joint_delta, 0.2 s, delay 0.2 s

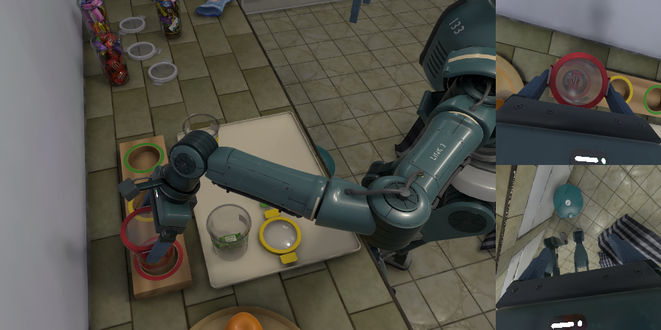R joints 109 52 -90 120 -72 97 -111, 371 -190 194, 0 0 -100, 0 -100 0, 110. L joints 98 82 -94 76 -109 71 -139, 482 659 136, 35 36 -87, 71 -71 -1, 98. Torso joints 374. Base. Camera 146 897 772, 31 -56 -77, -88 -48 0

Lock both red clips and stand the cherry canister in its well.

L490504496507499488509490 B500500500
